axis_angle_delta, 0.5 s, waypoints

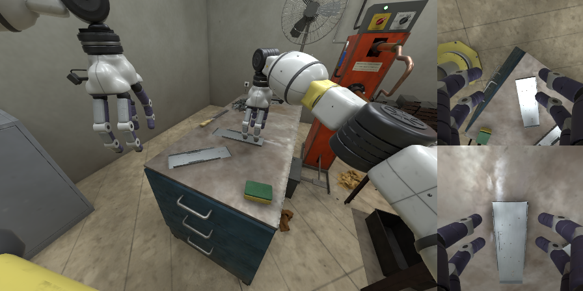R 919 2 67, 1 0 -100, -98 20 -1, 119, tips 29 -72 234, 29 73 234, -29 72 234, -29 -72 234. L 541 407 202, 0 0 -100, 94 34 0, 120, tips 29 73 235, 29 -73 235, -29 -73 235, -29 73 235. Camera 186 21 461, 79 20 -58, 24 -97 0

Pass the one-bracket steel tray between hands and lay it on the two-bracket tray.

right position: 0.1 0.4 -5.0; rotation: -0.24 0.97 0.00 0.5; thumb: 0.0 0.0 0.0; index: 0.0 -0.1 0.0; middle: 0.0 0.0 0.0; ring: 0.0 0.0 0.0
left position: 0.0 0.0 0.0; gripper: 12.1; thumb: 0.0 0.0 0.0; index: 0.0 0.0 0.0; middle: 0.0 0.0 0.0; ring: 0.0 0.0 0.0
